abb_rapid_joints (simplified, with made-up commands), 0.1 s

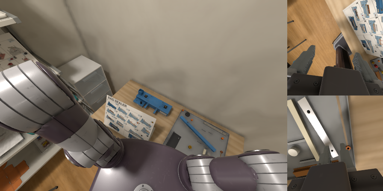R joints 76 42 40 108 1 -10 -52, 122 -439 70, 0 0 -100, -42 -91 0, 25. L joints 64 -9 14 128 0 47 -35, 173 412 391, 0 1 -100, 48 -88 0, 94. Torso joints 797. Base. Camera 15 17 905, 59 13 -80, 22 -97 0
T_ROB_R: MoveAbsJ [76.1,42.0,39.7,107.9,0.9,-9.8,-52.1], v10, fine, tool0;
T_ROB_R: g_MoveTo 25.2;
T_ROB_L: MoveAbsJ [63.5,-8.9,13.8,127.6,0.1,47.0,-35.0], v10, fine, tool0;
T_ROB_L: g_MoveTo 94.0;
Set_torso [796.8];
Set_base [0.0,0.0,0.0];

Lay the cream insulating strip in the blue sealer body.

T_ROB_R: MoveAbsJ [76.2,42.0,39.7,107.9,0.6,-9.8,-51.9], v300, fine, tool0;
T_ROB_L: MoveAbsJ [63.6,-9.0,13.8,127.7,0.1,46.9,-35.1], v200, fine, tool0;
Set_base [27.5,25.2,1.8];
